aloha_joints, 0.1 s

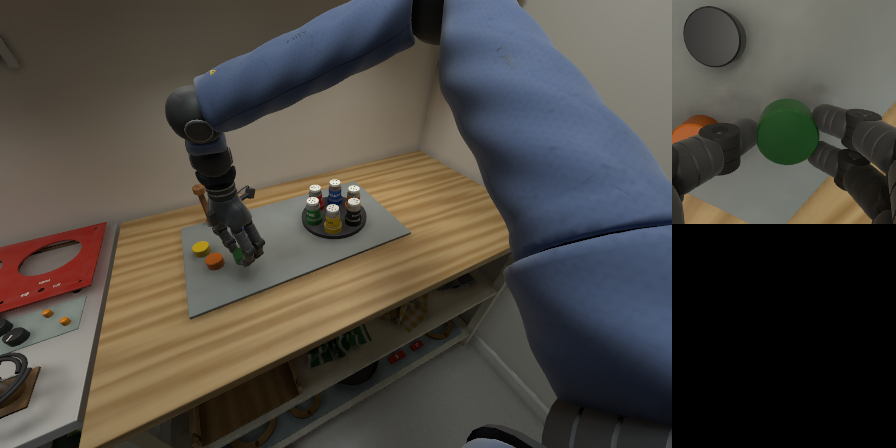R joints 117 13 -114 109 -65 19 -36, 673 64 937, -1 1 -100, -77 -64 0, 36, tips 0 -29 176, 15 29 178, -15 29 178. Torso joints 607. Base. Camera 138 -29 1433, 73 -23 -64, -30 -95 0
[2.035, 0.236, -1.987, 1.900, -1.134, 0.333, -0.626, 0.24, 0.000, -0.029, 0.176, 0.015, 0.029, 0.178, -0.015, 0.029, 0.178, 0.607, 0.000, 0.000, 0.000]

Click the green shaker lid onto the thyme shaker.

[2.065, 0.298, -2.017, 1.881, -1.147, 0.363, -0.715, 0.14, 0.000, -0.006, 0.167, 0.015, 0.012, 0.172, -0.015, 0.010, 0.172, 0.608, 0.000, 0.000, 0.000]
